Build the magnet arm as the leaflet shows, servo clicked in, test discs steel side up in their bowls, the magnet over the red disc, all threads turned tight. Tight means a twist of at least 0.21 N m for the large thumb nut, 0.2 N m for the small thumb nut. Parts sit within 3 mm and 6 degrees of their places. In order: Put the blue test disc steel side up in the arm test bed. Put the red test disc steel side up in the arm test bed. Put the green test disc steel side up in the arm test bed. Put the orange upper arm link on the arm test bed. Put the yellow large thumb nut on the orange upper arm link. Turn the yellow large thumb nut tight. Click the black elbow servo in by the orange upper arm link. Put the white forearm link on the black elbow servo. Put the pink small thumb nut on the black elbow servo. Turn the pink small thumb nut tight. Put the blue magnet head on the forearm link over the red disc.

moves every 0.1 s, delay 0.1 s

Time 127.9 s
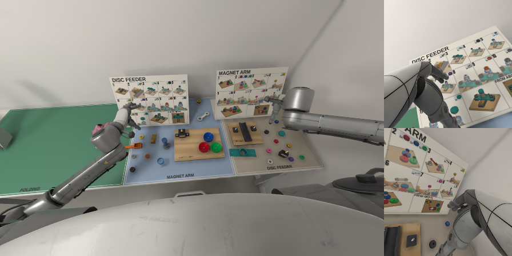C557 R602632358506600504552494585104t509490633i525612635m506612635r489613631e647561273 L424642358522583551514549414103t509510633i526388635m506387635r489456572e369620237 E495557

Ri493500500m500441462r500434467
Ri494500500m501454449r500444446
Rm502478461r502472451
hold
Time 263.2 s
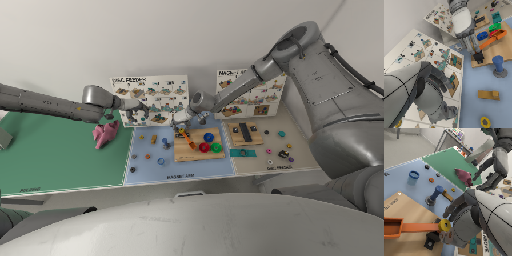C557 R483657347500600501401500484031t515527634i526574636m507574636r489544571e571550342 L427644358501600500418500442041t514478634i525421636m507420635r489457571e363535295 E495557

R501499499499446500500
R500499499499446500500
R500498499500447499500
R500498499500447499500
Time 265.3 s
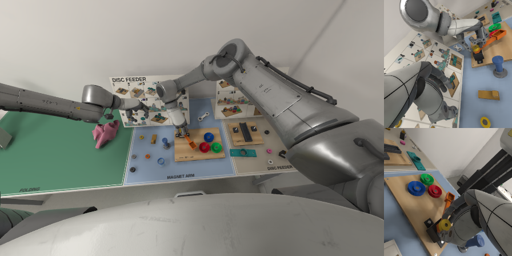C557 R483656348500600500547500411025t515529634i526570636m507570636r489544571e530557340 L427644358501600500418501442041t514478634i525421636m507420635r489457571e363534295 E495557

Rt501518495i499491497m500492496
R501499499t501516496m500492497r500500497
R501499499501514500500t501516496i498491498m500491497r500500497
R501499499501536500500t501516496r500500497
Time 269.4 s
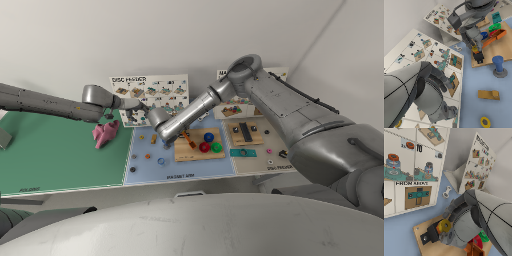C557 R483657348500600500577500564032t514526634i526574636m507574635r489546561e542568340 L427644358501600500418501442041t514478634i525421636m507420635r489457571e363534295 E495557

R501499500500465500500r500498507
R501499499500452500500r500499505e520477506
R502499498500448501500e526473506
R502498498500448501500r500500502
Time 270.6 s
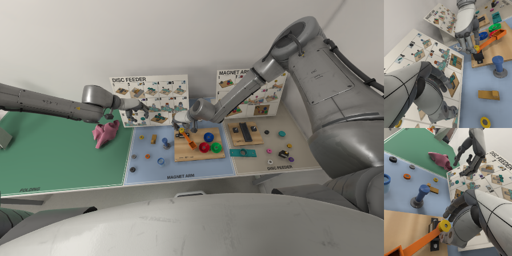C557 R482657348500600502405500530032t515527634i525574636m507574635r489544571e569546342 L427644358501600500418501442041t514478634i525421636m507420635r489457571e363534295 E495557

R502499500499448500500
R501499500499461501500
R501499500499483501500
R501499499499496500500
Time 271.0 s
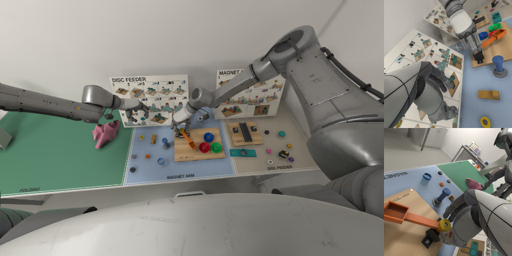C558 R483657348499600501406500467031t515527634i525574636m507574635r489544571e570551342 L427644358501600500418500442041t514478634i525421636m507420635r489457571e363534295 E495557

hold
hold
R501494499t500497500i500503500m500504500
R501487498t499496500i500504500
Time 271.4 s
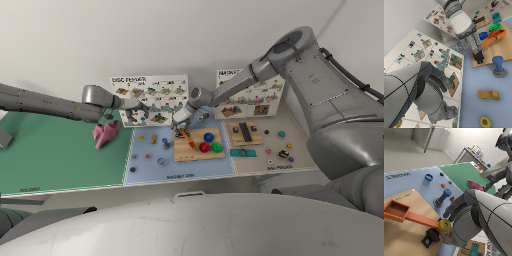C557 R483657348499600501406500466032t515527634i525574636m507574635r489544571e570551342 L427644358501600500418501442041t514478634i525421636m507420635r489457571e363534295 E495557

R506485491500497500500m500504500
R513487481500492500500
R518494474500489500500
R521503469500487500500
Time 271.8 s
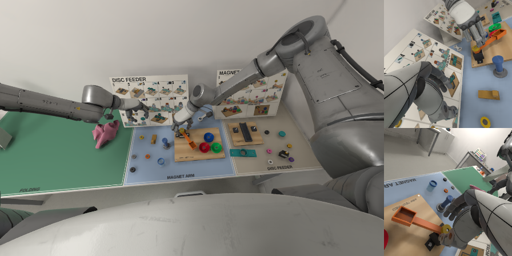C557 R486651342499600501409500459039t514523634i525578636m507579635r489544571e572546342 L427644358501600500418501442041t514478634i525421636m507420635r489457571e363534295 E495557

R518511476499489500500
R510518488499493500500
R505519498
R505513502
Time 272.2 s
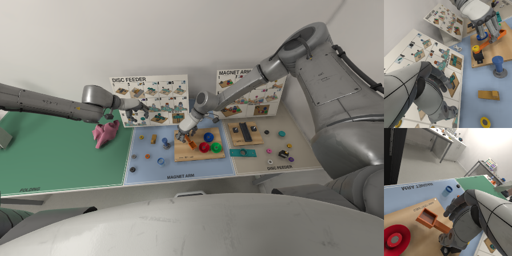C557 R492657335499600500415499447040t514523634i525578636m507579635r489544571e576549341 L427644358501600500418501442041t514478634i525421636m507420635r489457571e363534295 E495557

R506506502
R505502502
R504500501
R503499501
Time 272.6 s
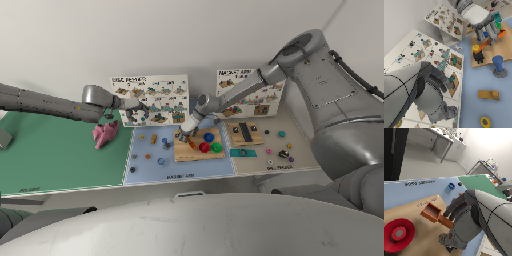C557 R494660336499600500415499447040t514523634i525578636m507579635r489544571e577553341 L427644358501600500418501442041t514478634i525421636m507420635r489457571e363534295 E495557

hold
hold
R501499499
R502499499
hold
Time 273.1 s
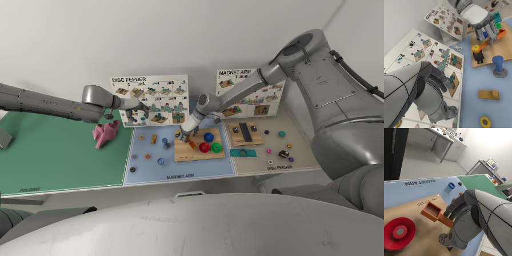C557 R494660336499600500415499447040t514523634i525578636m507579635r489544571e577552340 L427644358501600500418500442041t514478634i525421636m507420635r489457571e363534295 E495557

hold
hold
R498499498
R496498496
R497492496
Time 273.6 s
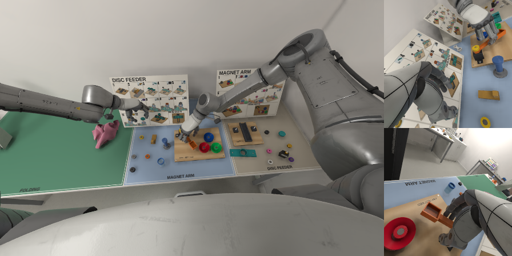C557 R494660336499600500415499447040t514523634i525578636m507579635r489544571e577552341 L427644358501600500418500442041t514478634i525421636m507420635r489457571e363534295 E495557

R499486498
R497480503500503500500
R493477508500507500500
R487484516500509500500
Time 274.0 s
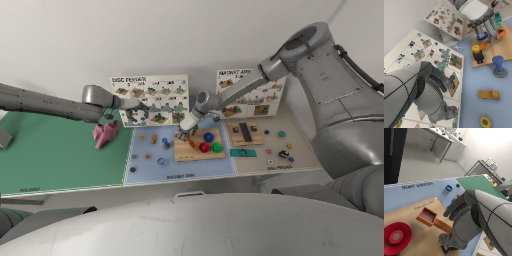C557 R493654336499600500414500448040t514523634i525578636m507579635r489544571e576548341 L427644358501600500418501442041t514478634i525421636m507420635r489457571e363534295 E495557

R481494523500510500500
R481501522500509500500
R485505517500507500500
R492509510501505501500
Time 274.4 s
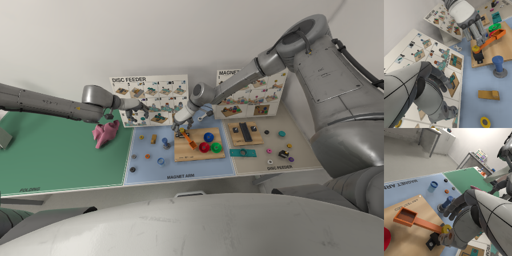C557 R485651345500600500408500461040t514523634i525578636m507579635r489544571e572546342 L427644358501600500418500442041t514478634i525421636m507420635r489457571e363534295 E495557

R498511504501504501500
R501510500
R501507499
R500504498
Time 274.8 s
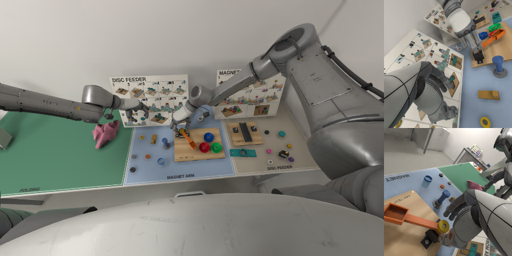C557 R483656348500600500406500466040t514523634i525578636m507579635r489544571e570550342 L427644358501600500418500442041t514478634i525421636m507420635r489457571e363534295 E495557

hold
hold
R502499499
hold
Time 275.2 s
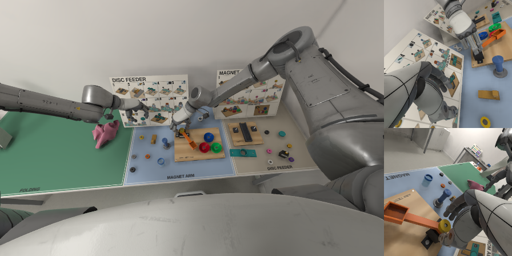C558 R483657347499600500406500466040t514523634i525578636m507579635r489544571e570551342 L427644358501600500418501442041t514478634i525421636m507420635r489457571e363534295 E495557

hold
Rt501505500i500495500m500496500
Rt501507500i500494500m500495500
Ri500494500m500495500
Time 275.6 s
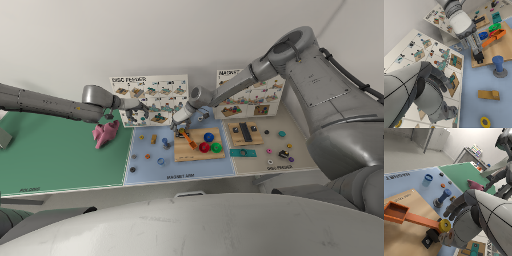C557 R483657348499600500406499466035t514525634i525576636m507577635r489544571e570551342 L427644358501600500418501442041t514478634i525421636m507420635r489457571e363534295 E495557

Rt501505500i500494500m500495500
Rt501505500i500494500m500495500
Rt500499500i500494500m500495500
Ri500499500m500495500
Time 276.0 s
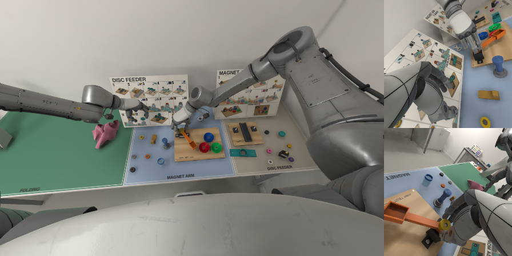C557 R483657348499600500406499466025t515530635i526570636m507571636r489544571e570551342 L427644358501600500418501442041t514478634i525421636m507420635r489457571e363534295 E495557

Rt501508498i499495498m500497499
Rt502522494i498489497m499493497r500500498
Rt503527491i498487495m499491495r500500497
R501499499500511500500t503525492i498487496m499490496r500500497
R500499499500531500500t502524492i498486495r500500497
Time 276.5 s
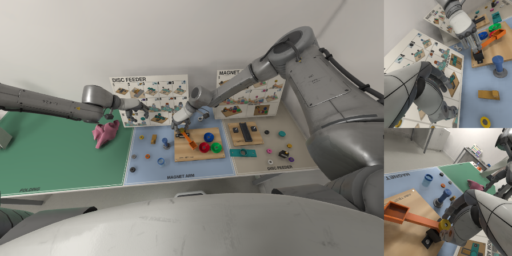C557 R483657348499600500406499466022t515531634i526569636m506569635r489544569e570551342 L427644358501600500418501442041t514478634i525421636m507420635r489457571e363534295 E495557

R500499499500545500500t502525492m500490496r500500497
R501499499500548500500t503529490i498485495m500489495r500500497
R500499499501549500500t503532487i497483494m500487494r500501497e489493502
R500499499501549500500t503533487r500501497e481497503
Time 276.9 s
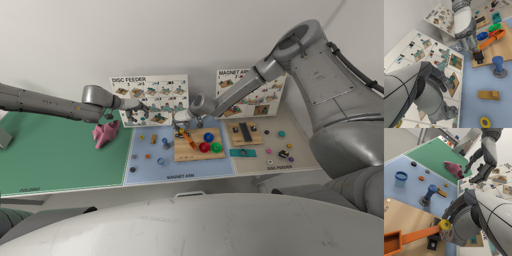C557 R483657348500600499403500524021t515531634i526568636m507568635r489544566e571548342 L427644358501600500418500442041t514478634i525421636m507420635r489457571e363534295 E495557

R500499499501549500500t503534487i497483494r500501497e476505504
R500499499501549500500t503533487r500501497e472510503
R500499499501549500500t503534487e470515502
R500500500500550500500t503533487r500501498e468517501
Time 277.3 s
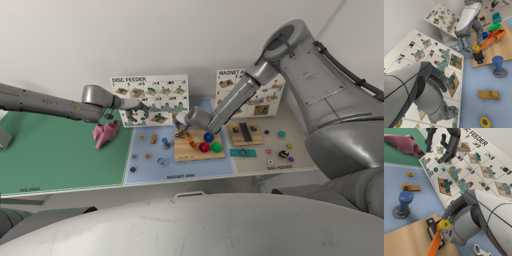C557 R483657348499600500445500583020t515531634i527568635m507568635r489545562e563549343 L427644358501600500418501442041t514478634i525421636m507420635r489457571e363534295 E495557

R500500500500550499500t503534487r500501499
R500499499501549499500t503534486e468521498
R500500499501549499500t504534486
R501500500500550499500t504534487m499486494e473523495
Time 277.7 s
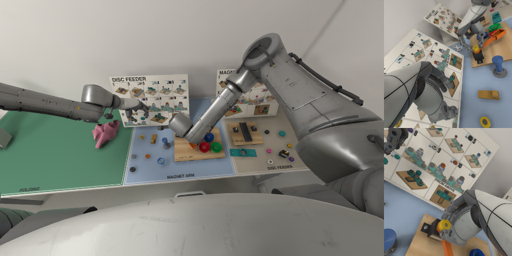C557 R483656348498600500516501599021t515531634i527567635m507569635r489546560e550557343 L427643358501600500418501442041t514478634i525421636m507420635r489457571e363534296 E495557

R503500499500540498500t503533487i496486495m499484493
R504500498500519498500t504533487i496488496m498482493
R505500497500505499500t503532487i497489496m498481492
Rt503531487
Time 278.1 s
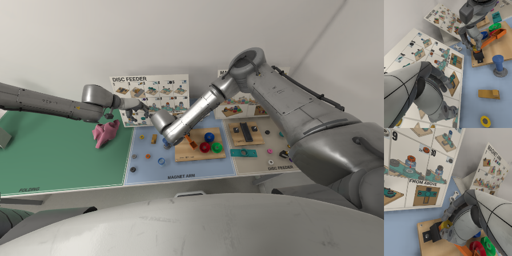C558 R483656348499600500563500577018t516533634i526563635m508572635r489546560e544564341 L428644358501600500418501442041t514478634i525421636m507420635r489457571e364534295 E495557

Rt503531487
Rt501517495i498495498m500490497
Rt500499500i499500500m500499500
Ri499501500m500501500
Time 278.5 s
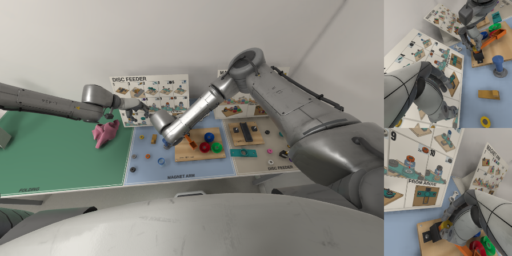C558 R483656348499600501564500577019t516532634i527564635m507572636r489546560e543564341 L428644358501600500418501442041t514478634i525421636m507420635r489457571e364534295 E495557

hold
R504500497t500501500i500500499m500501500
Rm500502500
Rt500498499i499503499m500505500
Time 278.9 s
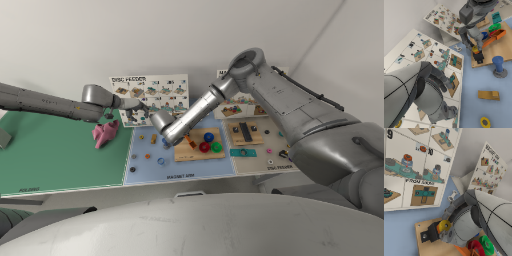C557 R483656348500600501564500577026t515528635i527567635m507572636r489546560e543564341 L427643358501600500418501442041t514478634i525421636m507420635r489457571e363534295 E495557

Rt499495499i500510500m500508500r500498505
Rt499493499i499513500m500507500r500497507
Rt499495500i499510500m500504500r500497507
Rt500498500i499503500m500500499r500499506
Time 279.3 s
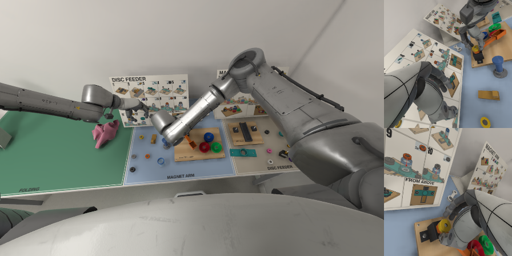C557 R483657348500600501564500577040t514523634i526578635m507580636r489544565e542564341 L427643358501600500418501442041t514478634i525421636m507420635r489457571e363534295 E495557

Rm500498499r500500504
R500496499t500501500m500498500
R501491499r500500502
R502485500
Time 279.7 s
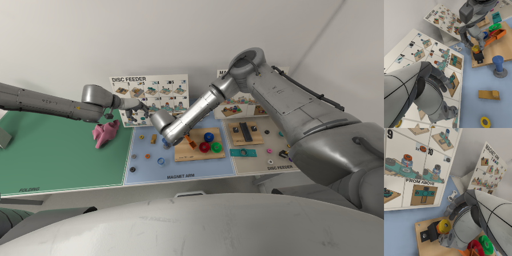C557 R483656348500600500564500577041t514522634i526579635m507579635r489543570e543564341 L427644358501600500418501442041t514478634i525421636m507420635r489457571e363534295 E495557

R503479500
R510476504
R522478510e523479504
R535484516500499500500e533481503
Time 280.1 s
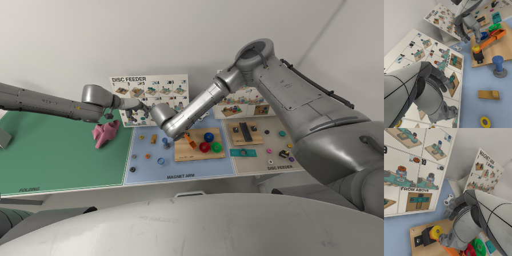C557 R486647349500600501564500577040t514523634i526579635m507579635r489543571e546558342 L427644358501600500418501442041t514478634i525421636m507420635r489457571e364534295 E495557

R544492520e543486501
R549498522500499500500e545488499
R550501523500498500500e546490496
R549501523e544492494
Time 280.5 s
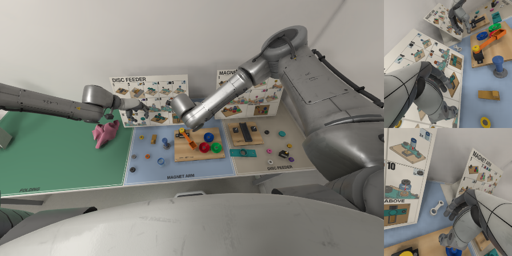C557 R505644359499600501563500578040t514523634i526579635m507579635r489543571e563550343 L427643358501600500418500442041t514478634i525421636m507420635r489457571e363534296 E495557

R549501522500499500500e543493492
R549502522500499500500e542493490
R550502523500499500500e540493488
R550502522501499500500e539495486
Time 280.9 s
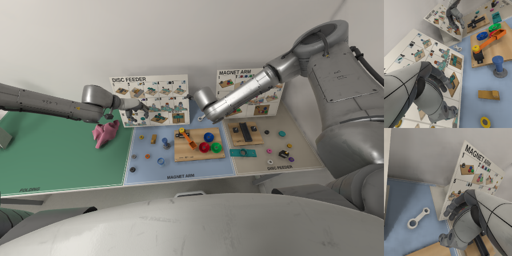C557 R526645369499600500561501579040t514523634i526579635m507579635r489543571e583547339 L427644358501600500418501442041t514478634i525421636m507420635r489457571e363534295 E495557

R550502520501499500500e537495485
R551502514500499500500e536496483
R552501505500498500500e537495480
R552502493e538495477
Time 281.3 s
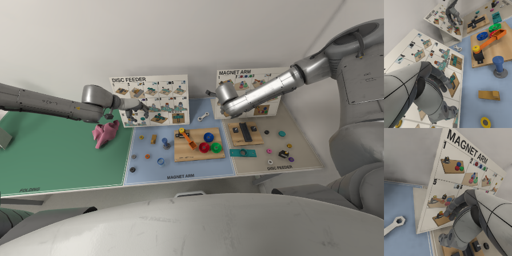C558 R548647377500600500559501581040t514523634i526579635m507579635r489543571e599545332 L427644358501600500418500442041t514478634i525421636m507420635r489457571e363534295 E495557

R549502481501499500500e539495474
R546503471501499500500e537496472
R542502466500499500500e540503466
R540502463500499500500e541507461
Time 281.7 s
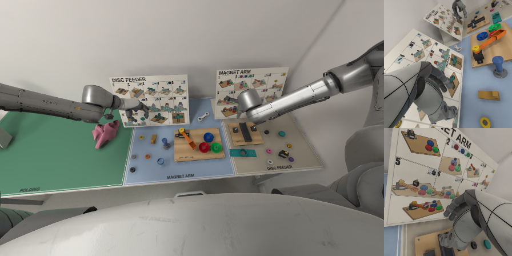C557 R569648368500600501557500582040t514523634i526579635m507579635r489543571e616542320 L427644358501600500418500442041t514478634i525421636m507420635r489457571e363534295 E495557

R540502463500499500500e536501461
R540502463500499500500e531497461
R539502463500499500500e529495459
R539502463500498500500e528497454
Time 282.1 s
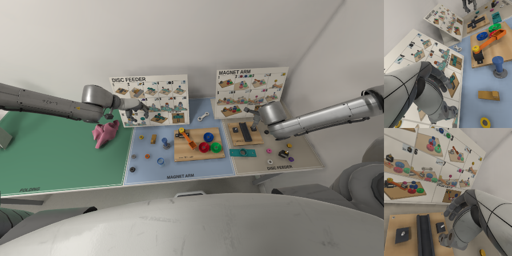C557 R587649352500600501556500583040t514523634i526579635m507579635r489543571e633543302 L427644358501600500418500442041t514478634i525421636m507420635r489457571e363534296 E495557

R539502463
R540502463500499501500
R540502463500499501500
R539502463499499500500
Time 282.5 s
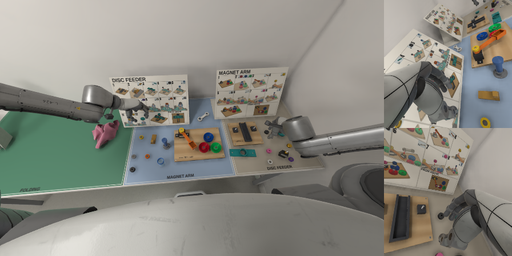C557 R604650336499600501554500584040t514523634i526579635m507579635r489543571e644540281 L427644358501600500418500442041t514478634i525421636m507420635r489457571e362534296 E495557

R539503463499499500500
R535504467500499500500
R529505472500499500500
R521508480500499500500
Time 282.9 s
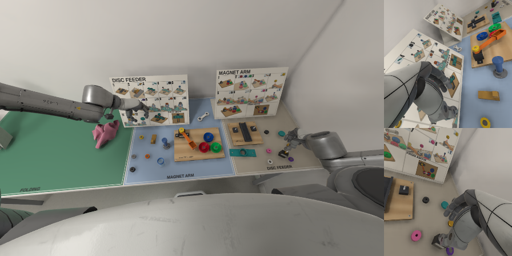C557 R620652321500600500552500585040t514523634i526579635m507579635r489543571e648534264 L427644358500600500418500442041t514478634i525421636m507420635r489457571e363534296 E495557

R511512490
R504511496
hold
hold
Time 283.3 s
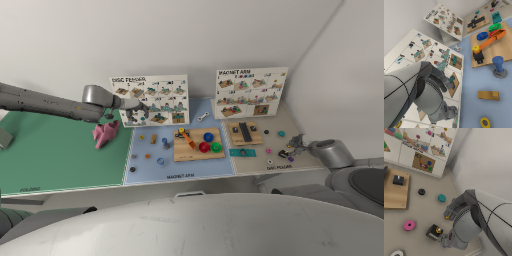C557 R625657317500600500552500586040t514523634i526579635m507579635r489543571e648534262 L426644358500600500418500442041t514478634i525421636m507420635r489457571e363534296 E495557

hold
hold
hold
R498499500
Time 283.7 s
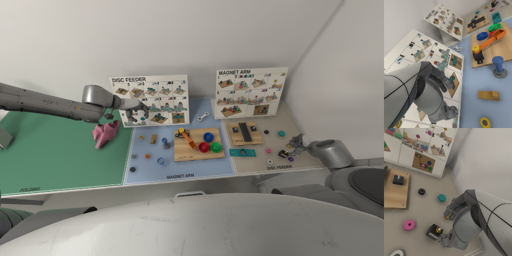C557 R625656317500600500552500586040t514523634i526579635m507579635r489543571e648534262 L427644358500600500418500442041t514478634i525421636m507420635r489457571e363534296 E495557

hold
hold
hold
R499506498
R498514497e501514507
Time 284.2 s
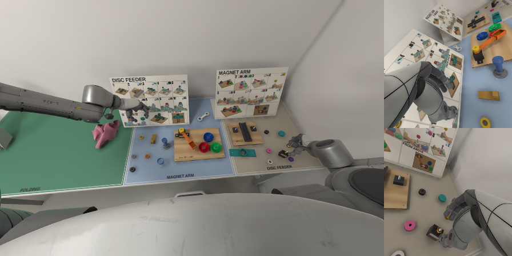C557 R624656317500600500552500586040t514523634i526579635m507579635r489543571e648534262 L427644358500600500418500442041t514478634i525421636m507420635r489457571e363534296 E495557

R498518498
R499518498
R499515499
R500512499
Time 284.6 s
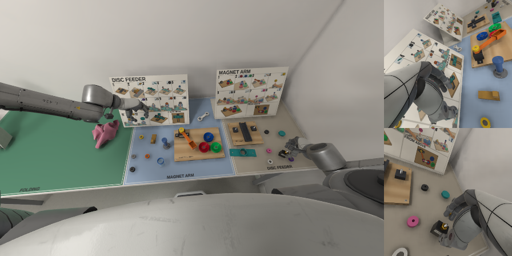C557 R624663317500600500552500586040t514523634i526579635m507579635r489543571e648540266 L426644358500600500418500442041t514478634i525421636m507420635r489457571e363534296 E495557

R499508499
R499505499
R499503499
hold
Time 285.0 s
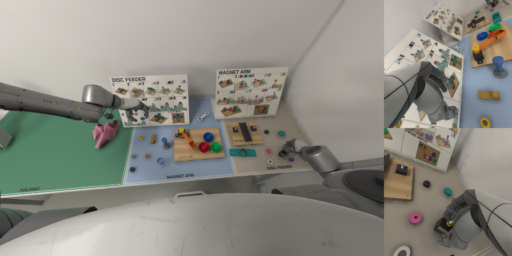C557 R624668317500600500552500586040t514523634i526579635m507579635r489543571e648544268 L427644358500600500418500442041t514478634i525421636m507420635r489457571e363534296 E495557

R500499499
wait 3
Rt500503500i500498500m500496500
Rt501504500i500496500m500495500
Rm500495500
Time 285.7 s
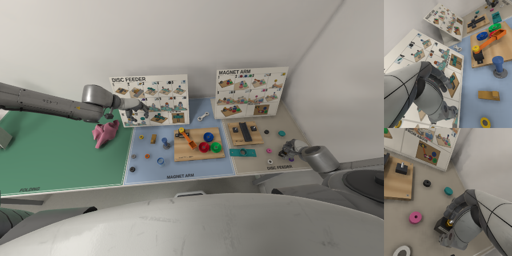C557 R624668317500600500552500586039t514523634i526579635m507578635r489543571e648544268 L427644358500600500418500442041t514478634i525421636m507420635r489457571e363534296 E495557

Rt501503500i500496500m500495500
Rt500503500i500496500m500495500
Rt500503500m500495500
Rt500503500i500496500m500495500
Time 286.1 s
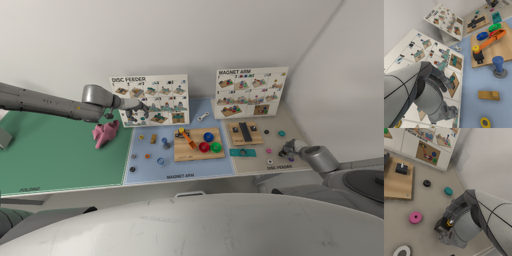C557 R624668317500600500552500586029t515527634i526574635m507571635r489543571e648544268 L427644358500600500418500442041t514478634i525421636m507420635r489457571e363534296 E495557

Rt501503500i500496500m500495500
Rt501504500i500496500m500495500
Rt500499500i500496500m500500499
Ri500496500
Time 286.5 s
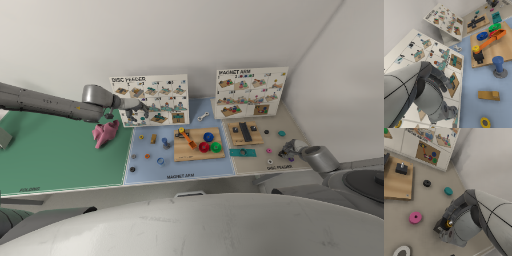C557 R624668317500600500552500586022t515530634i526569635m507567636r489543571e648544268 L427644358500600500418500442041t514478634i525421636m507420635r489457571e363534296 E495557

Ri500496500
Rt502516496i499496498m499492497r500500499
Rt503531490i498490496m499485495r500500497
Rt505541483i497484493m499481492
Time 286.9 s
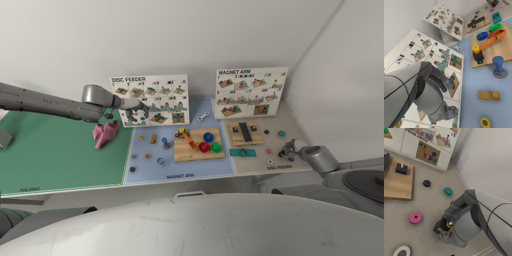C557 R624668317500600500552500586021t515529634i526566635m507566635r489543571e648544268 L427644358500600500418500442041t514478634i525421636m507420635r489457571e363534296 E495557

Rt504538484m499481491r500500497
Rt504537484i497482493r500500497
Rt504536484m498480490r500500497
Rt504536484i498482493r500500497
